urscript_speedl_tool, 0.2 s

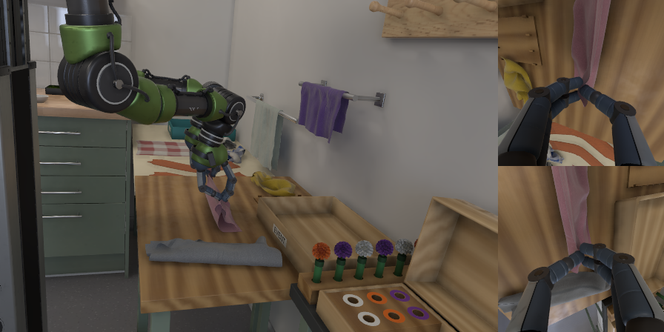R -35 366 959, 33 94 8, 92 -34 22, 0, tips 0 -4 142, 12 7 145, -12 7 145. L -81 366 1152, 33 94 9, -91 34 -22, 0, tips 0 6 143, 12 -6 145, -12 -6 144. Camera 455, 3 28 96, 99 -10 0

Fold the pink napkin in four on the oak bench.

speedl(in_tool([-0.001, -0.060, 0.025, 0.07, 0.00, 0.00]), a=5) # right
rq_move(255) # right
set_thumb([0.000, 0.000, 0.000]) # right
set_index([0.000, 0.000, 0.000]) # right
set_middle([0.000, 0.000, 0.000]) # right
speedl(in_tool([-0.001, 0.060, 0.025, -0.06, 0.00, 0.00]), a=5) # left
rq_move(255) # left
set_thumb([0.000, 0.000, 0.000]) # left
set_index([0.000, 0.000, 0.000]) # left
set_middle([0.000, 0.000, 0.000]) # left
